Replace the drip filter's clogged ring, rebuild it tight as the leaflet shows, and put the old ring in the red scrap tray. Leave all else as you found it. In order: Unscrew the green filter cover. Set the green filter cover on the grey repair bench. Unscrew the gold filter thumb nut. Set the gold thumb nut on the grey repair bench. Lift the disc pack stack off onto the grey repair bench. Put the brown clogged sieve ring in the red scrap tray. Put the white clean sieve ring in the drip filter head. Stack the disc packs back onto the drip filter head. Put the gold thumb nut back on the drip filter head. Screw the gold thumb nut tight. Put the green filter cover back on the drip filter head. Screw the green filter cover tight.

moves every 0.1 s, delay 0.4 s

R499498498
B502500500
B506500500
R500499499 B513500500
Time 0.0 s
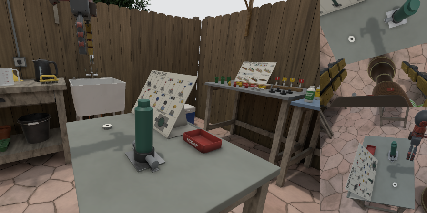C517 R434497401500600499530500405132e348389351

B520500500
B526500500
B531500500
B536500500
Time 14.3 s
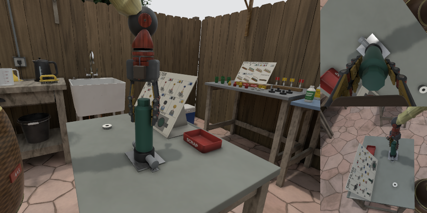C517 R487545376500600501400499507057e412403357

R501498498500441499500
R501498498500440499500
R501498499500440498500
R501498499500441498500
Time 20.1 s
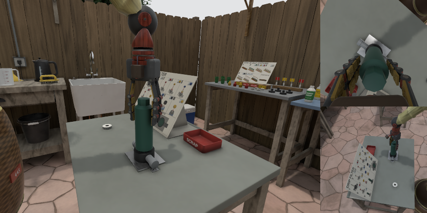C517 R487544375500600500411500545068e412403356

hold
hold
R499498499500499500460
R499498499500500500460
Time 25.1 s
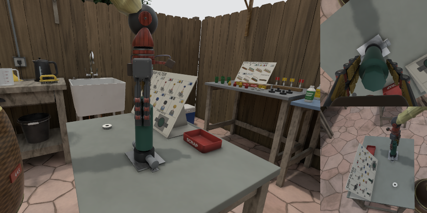C517 R488543375500600500507500600068e411403356

R499498499500553500500
R499498499500552500500
R499498499500552500500
R499499499500552500500
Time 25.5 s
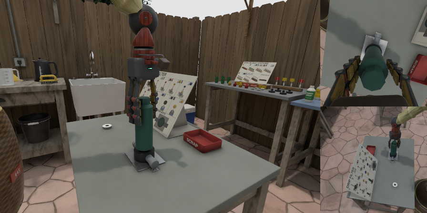C517 R488543376500600500572500570067e411403356

R499499499500553500500
R499499499501553500500
R499498499501553500500
R499498499501549501500
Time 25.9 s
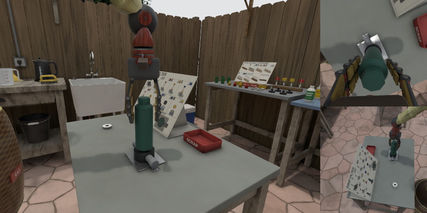C517 R488543375500600500600500503067e411403356

R499499499500532501500
hold
Re508496502
hold
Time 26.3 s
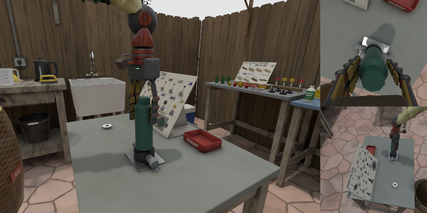C517 R488543375500600500575500434067e411403356

Re507497501
hold
R499498499500500500460
R499498499500500500460
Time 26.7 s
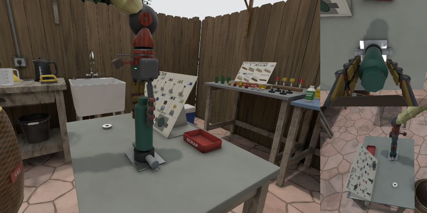C517 R488544375500600500554500416067e412403356

R499498499500500500460
hold
R499499499500500499460
R499499499500500499490
R500499499500500500490
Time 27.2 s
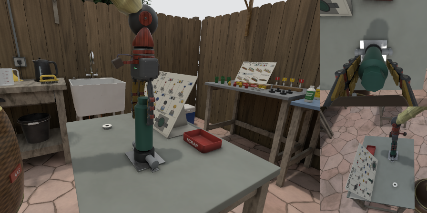C517 R488543375500600500554500416067e412402356

R500499499500500500490
hold
hold
R499498499500488500500
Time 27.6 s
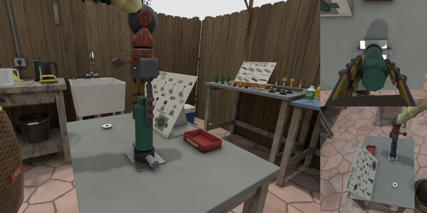C517 R487543376500600500554500416058e412402356

R499498499500466500500
R499497499500450500500
R499497499500446499500
R500497499500447499500
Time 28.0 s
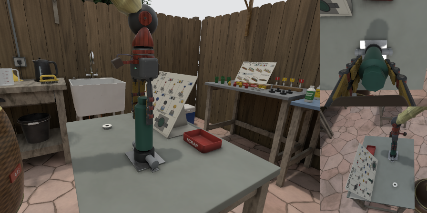C517 R487543376500600500554500416057e412402357

R500496499500448499500
R500496499500449499500
R500496499500449499500
R500496499500448499500
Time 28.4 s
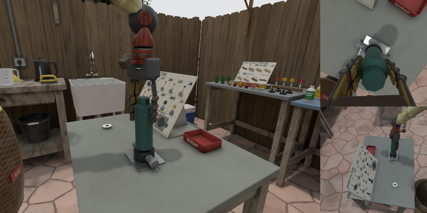C517 R487543376500600500592500460057e412402356

R500496499500448499500
R500496499500449499500
R499497499500449499500
R499497499500448499500
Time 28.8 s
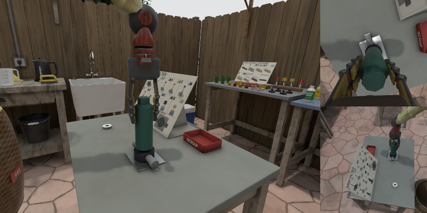C517 R487543376499600500592501540057e412402356

R498498499500448500500
R499498499500460500500
R499498499500479500500
hold
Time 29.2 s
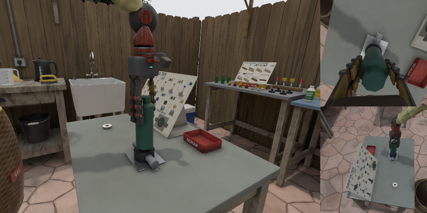C517 R488542376500600500550500586057e411402356

hold
hold
R499488499
R499477499500503500500
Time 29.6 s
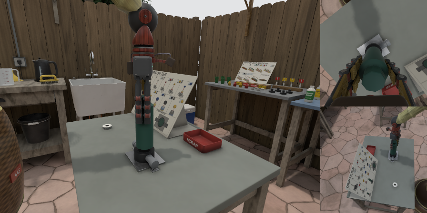C517 R488542376500600500498500600057e411402356

R500460499500519500500
R499449498500536500500
R500439499500545500500
R500438499500547501500
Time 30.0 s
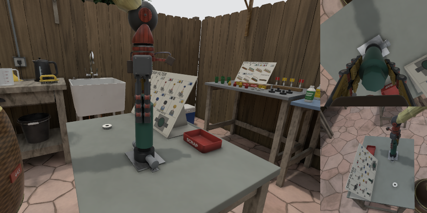C517 R488540376500600500498500600057e410401356

R502440498500548501500
R505447496500548501500
R510464492500548500500
R516484487500548500500
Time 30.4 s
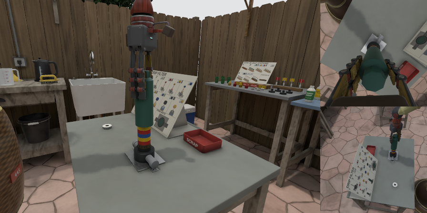C517 R487519375500600500545500589057e401394354

R521510482500548501500
R526529480500547500500
R526544479500547500500
R525549480500547499500
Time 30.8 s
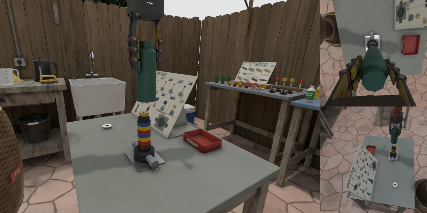C517 R491501373500600499594500534057e396390351

R522551481500547498500
R520552483499547498500
R517549485499548499500
R515546488500548499500
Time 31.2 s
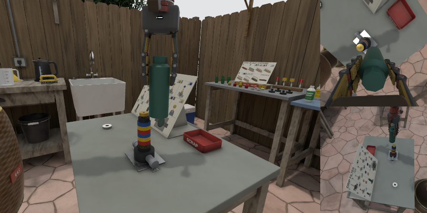C517 R501515366498600500597502476057e406396351

R512540490500547498500
R508536492500544499500
R505529495500531499500
R503523498500517499500
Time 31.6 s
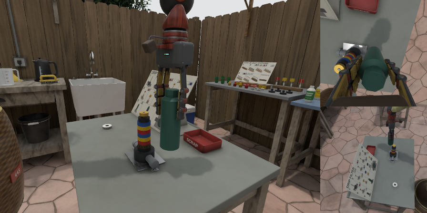C517 R509536359498600499561500421057e420406350

R500517499
R499511500
hold
R499499500
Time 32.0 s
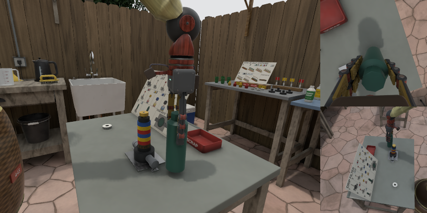C517 R513552357499600500511500401057e430416349

hold
hold
R499499500500501500513
hold
hold
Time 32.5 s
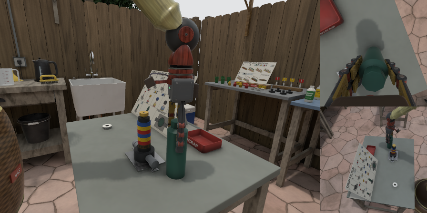C517 R513555356500600500510500401057e431418349

hold
hold
R499497500500501500500
R499487500500507500500
R499474500500516500500
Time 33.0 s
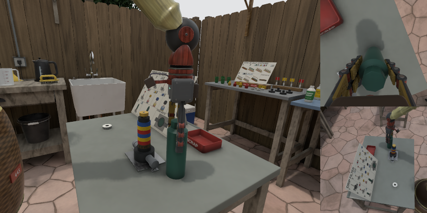C517 R513555356499600500509500400057e431418349

R499456500500530499500
R498443500500543500500
R497434501500550500500
R494433503500552501500
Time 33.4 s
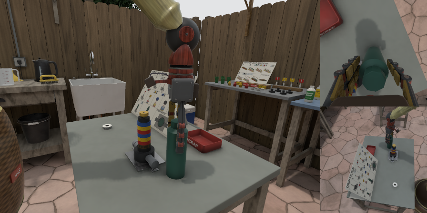C517 R513554357499600500506500400070e431417349

R485439510500552501500
R476449518500551501500
R464471526500551500500
R458492530500551500500
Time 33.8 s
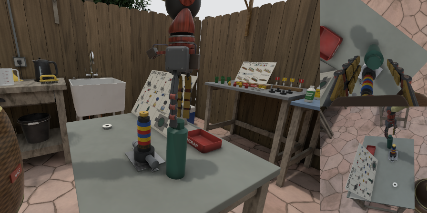C517 R513533357500600500454500411070e422408348

R458517530501552501500
R465532526501552501500
R475540518501552501500
R483539511501551500500
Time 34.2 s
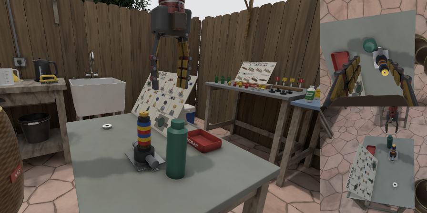C517 R504513363500600499407500465070e409397350

R490534504501551500500
R494527501501549500500
R497520499500537500500
R499513499500522500500
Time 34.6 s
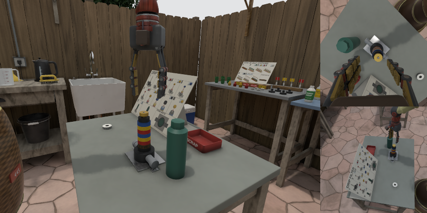C517 R490524374500600499407500536070e404396354

R500506499500509499500
hold
hold
hold
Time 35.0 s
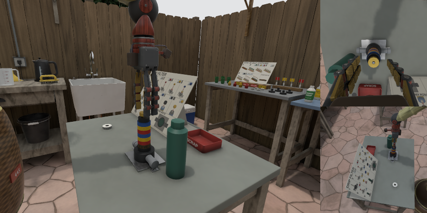C517 R487537376499600499448500585070e408400356

hold
R499499499500500500460
R499499499500500500460
R499498499500500500460
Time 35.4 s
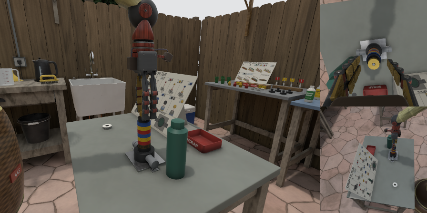C517 R488539376500600499455501589070e409401356

Re510498501
hold
R499499499500500500460
R499499499500500500460
R499498499500500500460
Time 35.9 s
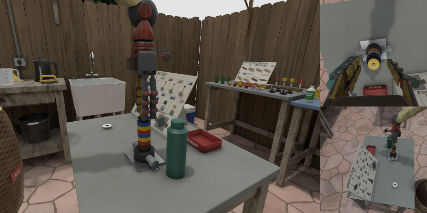C517 R487539376500600499455501589067e409401356

R499498499501500500461
R500498499501499500500
R500498498500489500500
R500498499500477500500
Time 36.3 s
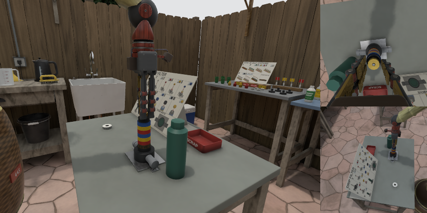C517 R487539376500600499455501589034e410400356

R500498499500461500500
R500498499500449500500
R501498499500443500500
R501497499500441500500
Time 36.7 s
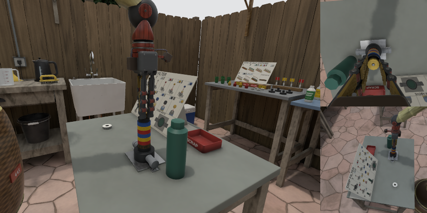C517 R487539376499600499447500585027e410400356

R501497499501441500500
R501497499501442500500
R500497500500443500500
R500497500500442500500
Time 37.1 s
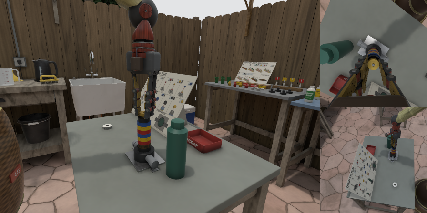C517 R487539375499600499405499532026e410400356

R500497500500442500500
R500497500500442500500
R500497500500442500500
R500497500500442500500
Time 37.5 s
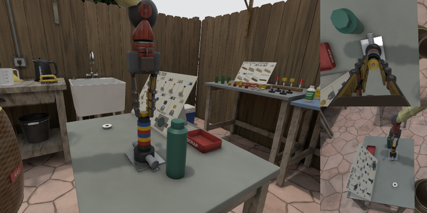C517 R487539375499600499412499453026e410400356

R500497500500442500500
R499497500500442500500
R499497500500443500500
R499497500500443501500
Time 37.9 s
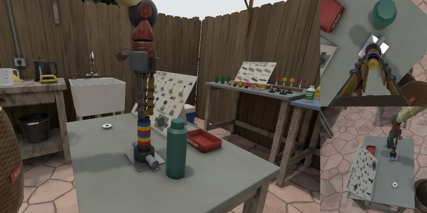C517 R487539375500600499473499404026e409400356

R499497500500443500500
R499497499500443500500
R499497499500443500500
R499497499500442500500
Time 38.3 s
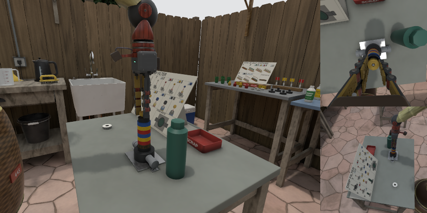C517 R488539375500600500551500414026e409400356

R499497499500442500500
R499497499500443500500
R499497499500443500500
R499497499500443500500
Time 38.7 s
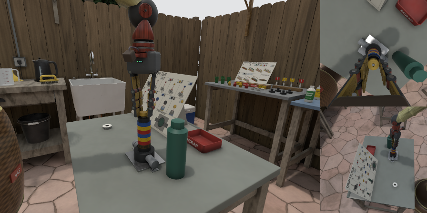C517 R488539376500600500597500477026e409400356

R499497498500443500500
R500497498500442500500
R500497498500442500500
R500497498500446500500
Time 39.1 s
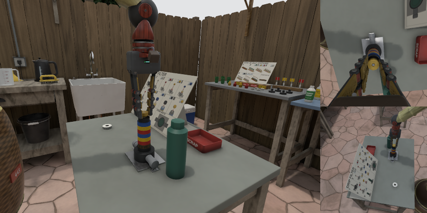C517 R487539376499600500584500555026e409400356

R500497498500465500500
hold
hold
hold
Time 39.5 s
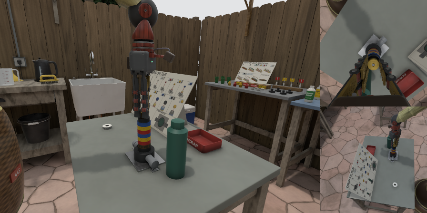C517 R487539376499600500518500598026e409401356

R500497498500500499511
Re508498502
hold
R500497498500505500500
R500497499500524500500
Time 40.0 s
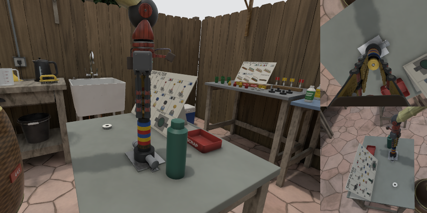C517 R487539376499600500497500600026e409401356

R499499499500545500500
R499499500500557500500
R499499499500559500500
R499499499500559500500
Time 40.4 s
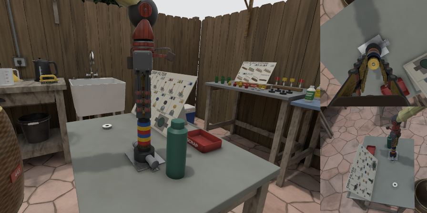C517 R488538375500600500499500600034e409400356

R499499499500559500500
R499498499500559500500
R499498499500559500500
R499499499500560500500
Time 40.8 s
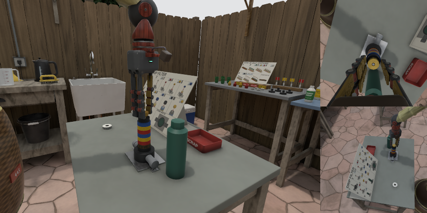C517 R488538376500600500564500577038e410400356

R499499499500560500500
R500498499500559500500
R499498499500559500500
R499498499500559500500
